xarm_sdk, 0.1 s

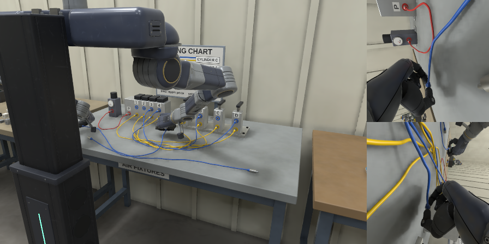R 603 48 873, 71 28 -64, -37 93 0, 1, tips 17 34 106, 18 58 108, 7 43 67, -9 40 59, -21 40 53. L 459 483 874, 5 76 -64, -100 6 0, 2, tips 18 -34 106, 19 -58 108, 6 -44 65, -10 -40 58, -21 -40 53. Base. Camera -538 -563 1366, 86 39 -33, 41 -91 0
right.set_servo_cartesian([603.4, 47.7, 872.6, 179.9, 49.9, -158.5])
right.set_gripper_position(13)
right.move_thumb(17.4, 34.4, 106.0)
right.move_index(18.3, 58.2, 107.9)
right.move_middle(6.6, 43.5, 66.5)
right.move_ring(-9.4, 40.4, 59.0)
right.move_little(-21.1, 39.8, 53.3)
left.set_servo_cartesian([459.2, 483.3, 873.6, -180.0, 49.9, -93.7])
left.set_gripper_position(16)
left.move_thumb(17.7, -33.9, 106.2)
left.move_index(19.0, -57.5, 108.2)
left.move_middle(6.4, -43.9, 65.2)
left.move_ring(-9.8, -40.5, 58.3)
left.move_little(-21.4, -40.4, 52.8)
base.move(0.0, 0.0, 0.0)

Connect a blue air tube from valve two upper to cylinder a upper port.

right.set_servo_cartesian([600.7, 45.9, 885.0, 179.9, 49.9, -158.5])
right.set_gripper_position(0)
right.move_thumb(17.4, 38.1, 104.4)
right.move_index(18.9, 53.3, 105.6)
right.move_middle(6.6, 43.4, 64.5)
right.move_ring(-10.4, 41.4, 57.3)
right.move_little(-21.0, 40.6, 52.0)
left.set_servo_cartesian([459.0, 479.9, 885.6, -180.0, 50.1, -93.7])
left.set_gripper_position(0)
left.move_thumb(18.6, -38.5, 104.0)
left.move_index(19.4, -53.0, 106.0)
left.move_middle(6.4, -44.9, 63.7)
left.move_ring(-9.8, -41.3, 57.2)
left.move_little(-21.2, -40.8, 52.1)
base.move(0.2, 0.0, 0.0)
